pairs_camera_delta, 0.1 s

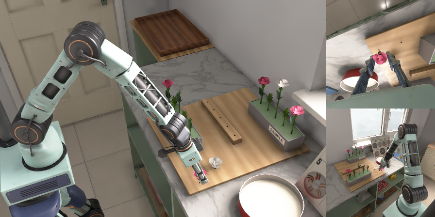R 133 232 1245, 37 65 67, -29 -60 74, 41. Base. Camera 1042, -6 -77 -64

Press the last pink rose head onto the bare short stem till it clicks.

position x=-5 y=-43 z=-6 rotation rx=-0.1 ry=+0.0 rz=+0.1 grip=-4 | base forward=+0 left=+0 turn_left=+0.0
